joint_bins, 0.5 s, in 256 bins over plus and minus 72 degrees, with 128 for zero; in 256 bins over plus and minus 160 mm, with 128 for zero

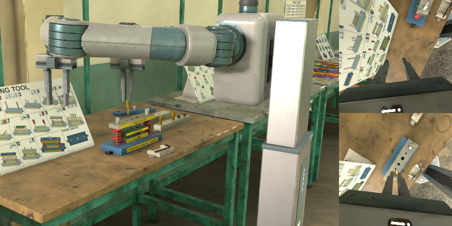R joints 85 13 -82 107 -93 97 -13, 510 36 201, -1 1 -100, -96 -28 1, 14. L joints 96 51 -92 100 94 -92 -25, 614 323 229, 0 0 -100, -96 -28 0, 49. Torso joints 736. Base. Camera -403 1490 579, 43 -87 -24, -89 -45 3

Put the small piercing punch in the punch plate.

125 129 125 131 121 125 130 0 128 128 128 128 128 128 128 98 128 128 128 128
